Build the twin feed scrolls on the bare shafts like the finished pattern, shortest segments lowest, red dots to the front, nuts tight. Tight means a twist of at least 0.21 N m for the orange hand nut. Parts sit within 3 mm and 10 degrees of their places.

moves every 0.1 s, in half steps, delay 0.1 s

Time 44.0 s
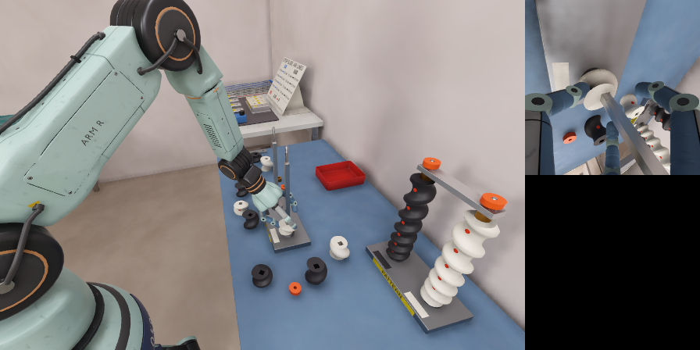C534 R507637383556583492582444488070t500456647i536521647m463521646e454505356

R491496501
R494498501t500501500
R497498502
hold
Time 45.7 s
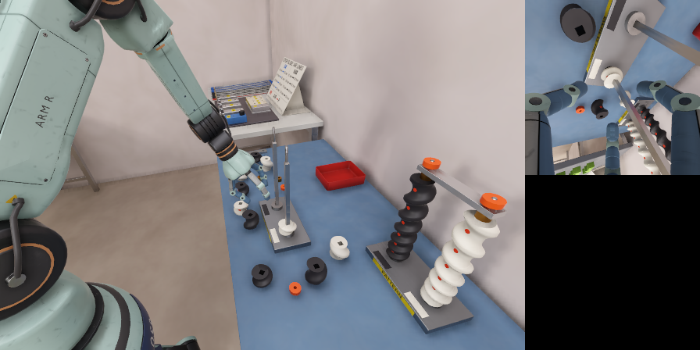C534 R484613392542591495590460519071t500456647i537521647m463522646e438486347

R467526547484448532500i500501500
R470532548489446532500
R472536547491446533500
R473538546495444531500
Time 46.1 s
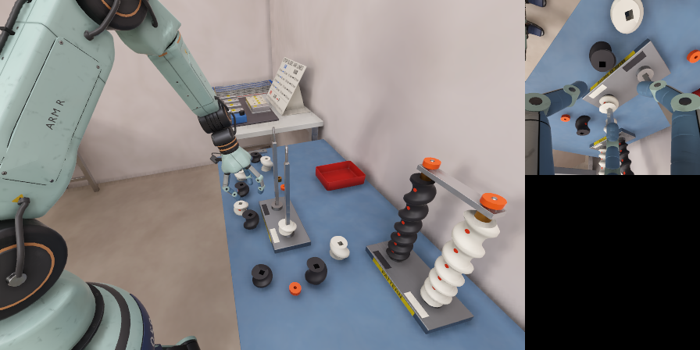C534 R476619403521598497581484557071t500456647i537522647m463522646e441492353

R475542545498442532500
R479546543501444530500
R480548542503444529500
R482548536507446528500
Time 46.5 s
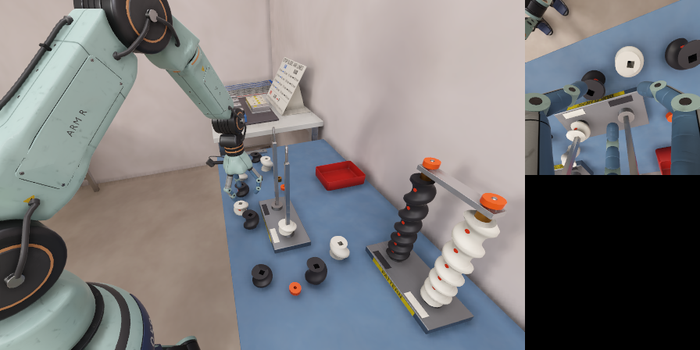C534 R470629413499600500552500585071t500456647i537522647m463522646e446503360

R485548530511450526500
R491542519509460520500
R495532512506470515500
R499518505505484509500
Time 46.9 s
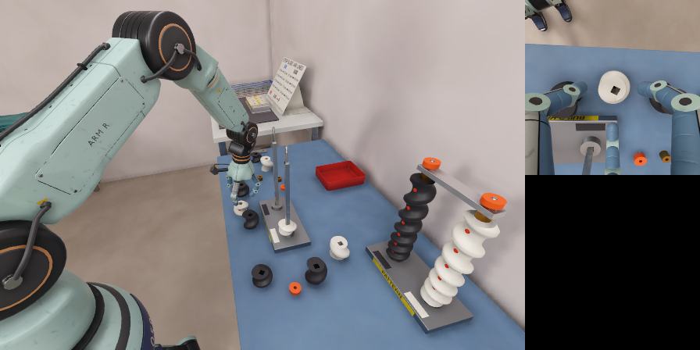C534 R467638419482598503520501598071t500456647i537522647m463522646e451513364

hold
hold
hold
R499508503500502500500
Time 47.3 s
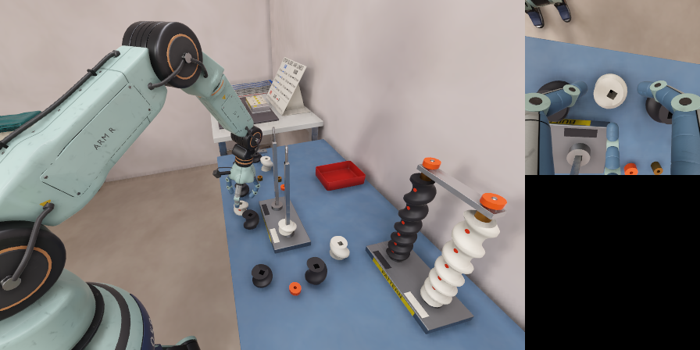C534 R466640419479598504516500599071t500456647i537522647m463522646e451513364

R498518504500504500500
R498526504499504498500
R499530503
R501532502500502500500
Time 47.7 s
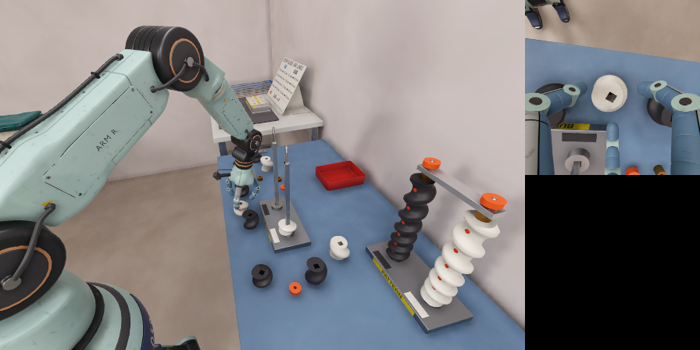C534 R466644420480598504518500598071t500456647i537522647m463522646e452517366

R501532502t500505500i496497500m504497500
R501526502
R501518502t500505500i495497500
Rt500506500i495497500m504498500
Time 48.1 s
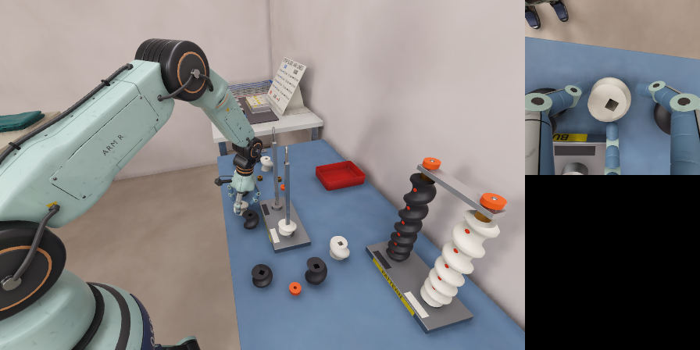C534 R466650420480598504519500598063t500461647i534520647m466520646e453521368

Rt500506500i495497500m504498500
R502500499t500506500i495497500m504498500
Rt500506500i495497500m504498500
Rt500506500i495497500m504498500
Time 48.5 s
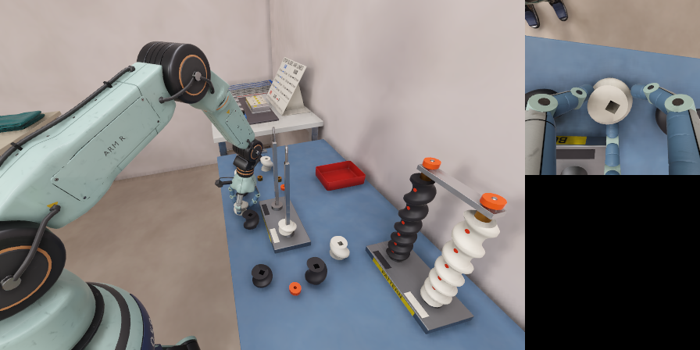C534 R467651420480598504519500598052t500467647i529517647m470518646e453521368

Rt500506500i495497500m504498500
R498500501t500506500i495497500m504498500
Rt500502499i497498499m502499500
Rt500505498i492495497m507496498
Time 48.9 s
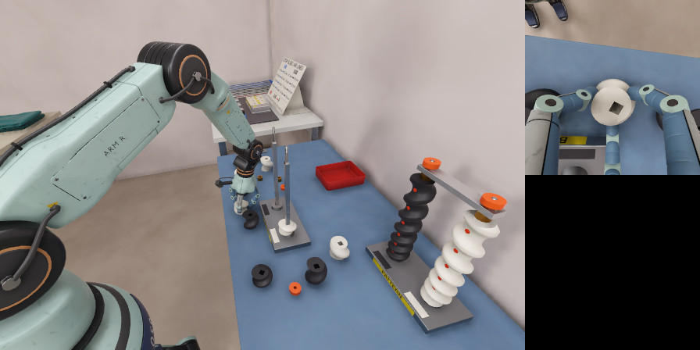C534 R466651420480598504519500598042t500474647i525514647m473516647e453521368

Rt500506497i489494495m510494496
Ri490495496
Rt500507498i490495496m509495497
R500498500
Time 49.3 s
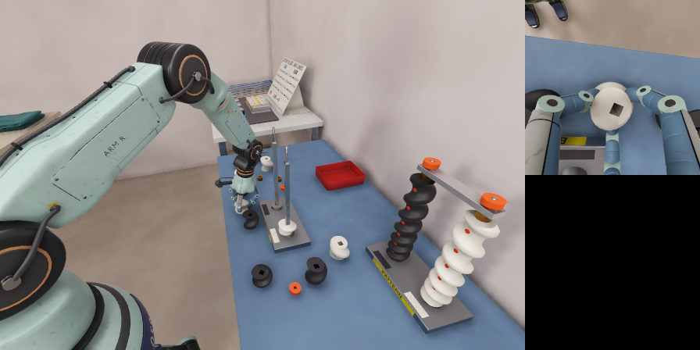C534 R466651420480598504519500598036t500476645i522512646m476514645e453521368

R500488500
R500472500i490494496m509495497
R499450503500506500500t500506498
R500430504502512499500t500507497i489493495m510495496
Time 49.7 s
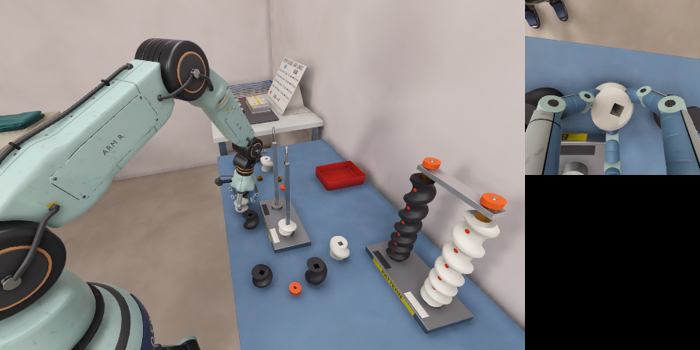C534 R466647420480598504520500598035t500477646i522512646m476514646e452517366

R500410504503518498500t500508497i488492495m512494496
R501396502502526496500i487492494
R506388494503530498500
R511384487503532498500
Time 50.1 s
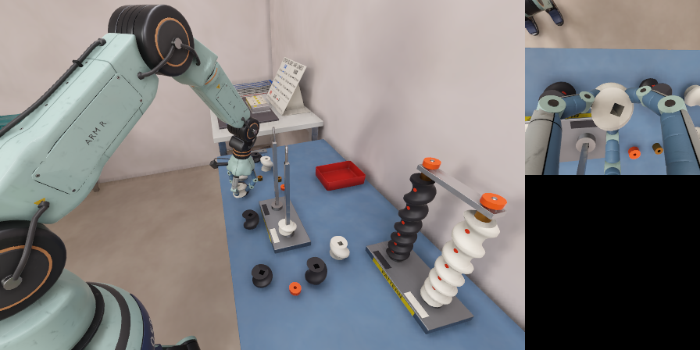C534 R467626421483598509535497594034t500477645i522512646m476514646e447501358

R516384477504534500500
R519388468504534500500
R523394461504532500500
R527396454505532501500
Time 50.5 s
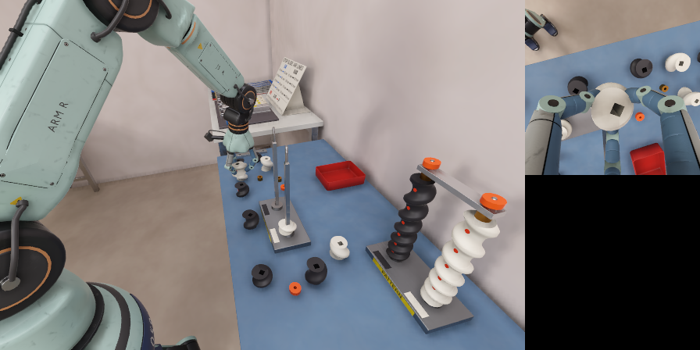C534 R471601416488598517557493582034t500477645i522512646m476514646e442485342

R532400449505532501500
R539402445505534501500
R542408441505532504500
R547412438506532503500
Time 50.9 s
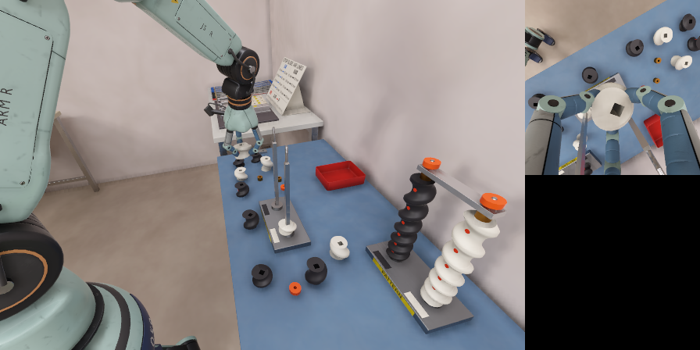C534 R478579404492596525576490564034t500477645i522512646m477514646e436474326

R556420433506532503500
R562428431506534503500
R571444435507532505500
R582458438507532505500
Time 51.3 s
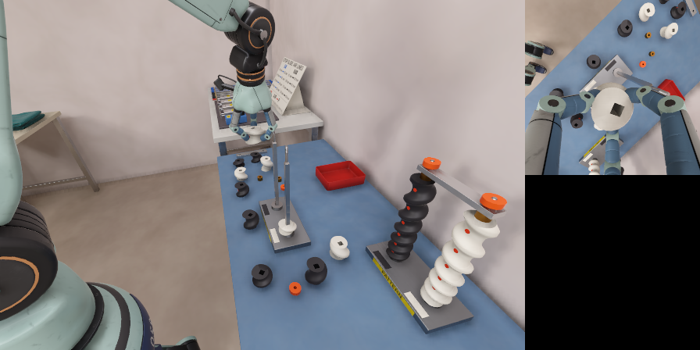C534 R491562390496595532590489543034t500477645i522512646m477514646e432470315

R587482447507530505500
R587502458507528505500
R574516473506524506500
R555518487504516502500i487492494m512495495
